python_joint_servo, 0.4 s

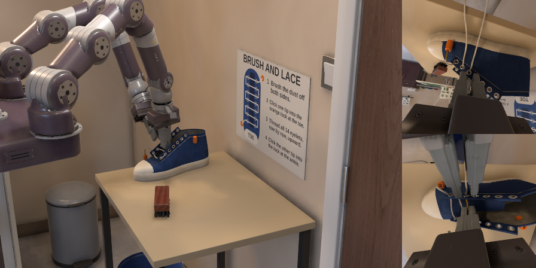R joints -22 56 -6 105 7 18 -77, 471 -12 104, 9 8 -99, 99 5 9, 2. L joints 2 56 10 96 71 48 24, 472 46 114, 0 -71 -71, 100 -1 1, 12. Torso joints 792. Base. Camera -353 -1557 782, 50 80 -35, 85 -53 -1
right.servo_j([-0.388, 0.978, -0.100, 1.835, 0.118, 0.317, -1.347])
right.gripper.move(0.002)
left.servo_j([0.035, 0.971, 0.173, 1.672, 1.234, 0.844, 0.425])
left.gripper.move(0.012)
torso.move(0.792)
base.move(0.000, 0.000, 0.000)

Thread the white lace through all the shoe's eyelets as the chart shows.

right.servo_j([-0.433, 0.969, -0.115, 1.816, -0.172, 0.397, -1.036])
right.gripper.move(0.000)
left.servo_j([0.018, 0.941, 0.147, 1.681, 1.164, 0.857, 0.527])
